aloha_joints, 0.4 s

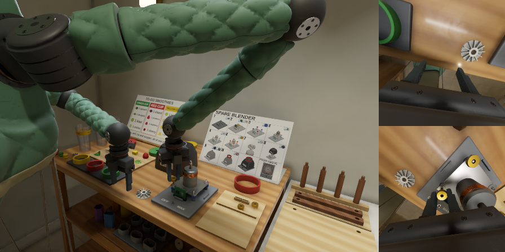R joints -53 115 7 138 -120 48 -144, 417 -400 82, 0 0 -100, 62 -78 0, 24. L joints 69 4 -109 120 -119 84 104, 356 -203 48, 0 -1 -100, -29 -96 1, 74. Torso joints 862. Base. Camera -314 -654 524, 93 25 -28, 27 -96 3
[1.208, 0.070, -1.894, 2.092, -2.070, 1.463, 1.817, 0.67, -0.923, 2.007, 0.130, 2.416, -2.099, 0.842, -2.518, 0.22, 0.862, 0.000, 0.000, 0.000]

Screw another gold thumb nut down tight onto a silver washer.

[1.208, 0.070, -1.894, 2.092, -2.070, 1.463, 1.817, 0.67, -0.960, 2.012, 0.149, 2.407, -2.120, 0.836, -2.502, 0.16, 0.862, 0.000, 0.000, 0.000]
